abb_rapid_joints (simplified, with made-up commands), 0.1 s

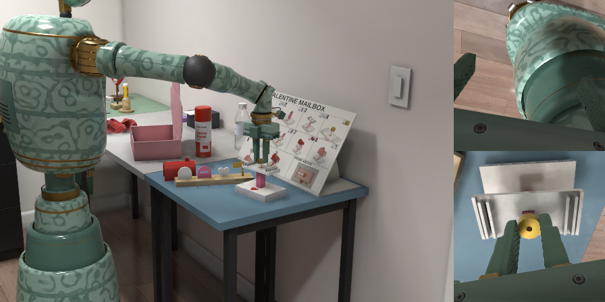R joints 91 55 -107 74 116 -82 23, 521 -427 901, 0 -1 -100, 32 -95 1, 23. L joints -34 6 -21 121 21 -99 51, 140 158 703, 0 0 -100, 0 -100 0, 110. Torso joints 358. Base. Camera -628 -1951 1484, 53 80 -28, 83 -55 0
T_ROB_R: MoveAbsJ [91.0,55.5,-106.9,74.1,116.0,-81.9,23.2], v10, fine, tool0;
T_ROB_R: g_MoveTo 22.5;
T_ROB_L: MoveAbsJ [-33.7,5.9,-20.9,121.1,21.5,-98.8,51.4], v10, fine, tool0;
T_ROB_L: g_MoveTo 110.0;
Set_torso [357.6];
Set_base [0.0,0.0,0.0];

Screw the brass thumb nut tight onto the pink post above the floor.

T_ROB_R: MoveAbsJ [90.6,55.1,-106.8,73.7,115.9,-81.6,23.0], v20, fine, tool0;
T_ROB_R: g_MoveTo 0.0;
Set_base [0.1,0.1,0.0];
